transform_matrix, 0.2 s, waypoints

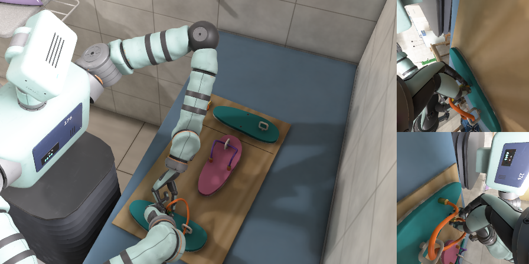R 459 13 869, 10 69 -72, -99 13 -1, 6, tips 12 26 104, 13 53 105, 5 36 63. L 451 40 842, 61 -50 -61, 74 65 20, 0, tips 12 -32 104, 13 -50 105, 5 -38 53. Base. Camera 768 -415 1874, -29 56 -78, 87 49 3
right matrix: -0.082 -0.992 0.096 0.459 -0.716 0.126 0.686 0.013 -0.693 -0.013 -0.721 0.869; gripper: 0.006; thumb: 0.012 0.026 0.104; index: 0.013 0.053 0.105; middle: 0.005 0.036 0.063
left matrix: -0.296 0.737 0.608 0.451 0.575 0.645 -0.503 0.040 -0.763 0.201 -0.615 0.842; gripper: 0.000; thumb: 0.012 -0.032 0.104; index: 0.013 -0.050 0.105; middle: 0.005 -0.038 0.053
base: 0.000 0.000 0.000

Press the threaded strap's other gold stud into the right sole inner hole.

right matrix: -0.034 -0.998 0.045 0.458 -0.763 0.055 0.645 0.016 -0.646 -0.012 -0.763 0.870; gripper: 0.007; thumb: 0.012 0.025 0.104; middle: 0.005 0.036 0.062
left matrix: -0.296 0.737 0.608 0.452 0.576 0.645 -0.502 0.040 -0.762 0.201 -0.616 0.842; thumb: 0.014 -0.046 0.099; index: 0.015 -0.037 0.100
